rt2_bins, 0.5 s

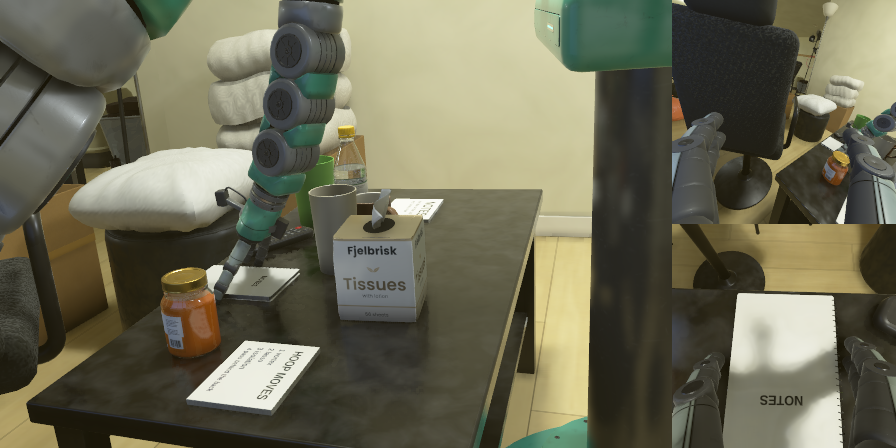R 641 -17 17, 48 -6 -87, -6 -100 4, 126, tips 0 -76 145, 12 74 147, -12 74 146. L 686 522 294, 61 -79 -7, -78 -61 15, 126, tips 0 75 145, 12 -74 147, -12 -74 147. Camera 206 982 418, 24 -93 -29, -97 -22 -9

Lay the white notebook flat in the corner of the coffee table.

0 128 128 128 129 128 128 13 128 132 129 128 126 129 128 126 129 128 128 128 128 128 128 0 128 128 128 128 128 128 128 128 128
